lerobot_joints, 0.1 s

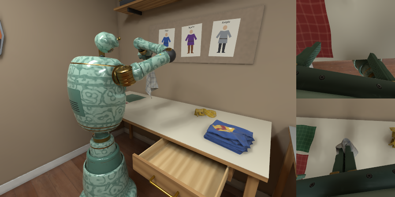R joints 118 25 -73 111 115 -121 108, 493 -53 1266, 70 10 -71, 25 -96 12, 2. L joints 77 54 -64 120 132 -129 94, 415 240 1009, -1 -2 -100, -26 -96 2, 108. Torso joints 331. Base. Camera -474 -871 1320, 72 63 -29, 65 -76 -1
{"right_j1.pos": 117.9, "right_j2.pos": 25.0, "right_j3.pos": -72.7, "right_j4.pos": 111.4, "right_j5.pos": 114.7, "right_j6.pos": -121.4, "right_j7.pos": 107.5, "right_grip.pos": 2, "left_j1.pos": 77.0, "left_j2.pos": 54.1, "left_j3.pos": -64.0, "left_j4.pos": 120.1, "left_j5.pos": 131.7, "left_j6.pos": -129.4, "left_j7.pos": 94.1, "left_grip.pos": 98, "t1.pos": 330.9, "forward.pos": 0.0, "left.pos": 0.0, "turn_left.pos": 0.0}

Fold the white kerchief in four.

{"right_j1.pos": 117.8, "right_j2.pos": 25.1, "right_j3.pos": -72.6, "right_j4.pos": 111.4, "right_j5.pos": 114.7, "right_j6.pos": -121.4, "right_j7.pos": 107.5, "right_grip.pos": 3, "left_j1.pos": 77.0, "left_j2.pos": 54.1, "left_j3.pos": -64.0, "left_j4.pos": 120.1, "left_j5.pos": 131.7, "left_j6.pos": -129.4, "left_j7.pos": 94.1, "left_grip.pos": 98, "t1.pos": 330.9, "forward.pos": 12.0, "left.pos": 6.0, "turn_left.pos": 0.0}
